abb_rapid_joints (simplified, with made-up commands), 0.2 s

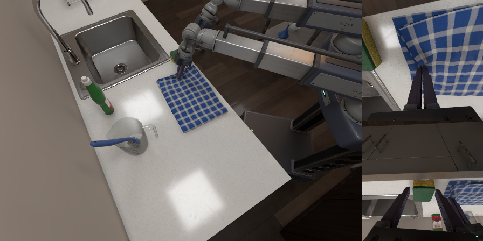R joints 4 116 97 29 -67 -48, 761 -116 968, 42 41 -81, -63 78 8, 60. L joints -10 142 142 -8 -78 52, 779 72 930, 23 10 -97, -65 76 -7, 3. Torso joints 672. Camera 604 637 1623, 13 -42 -90, -97 -25 -2
T_ROB_R: MoveAbsJ [4.2,116.3,96.6,28.7,-67.4,-47.6], v10, fine, tool0;
T_ROB_R: g_MoveTo 59.7;
T_ROB_L: MoveAbsJ [-10.3,142.3,142.3,-8.4,-78.0,52.5], v10, fine, tool0;
T_ROB_L: g_MoveTo 2.8;
Set_torso [671.8];

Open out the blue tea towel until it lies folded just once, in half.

T_ROB_L: MoveAbsJ [-8.2,131.0,131.0,-2.6,-73.3,49.7], v300, fine, tool0;
T_ROB_L: g_MoveTo 3.3;
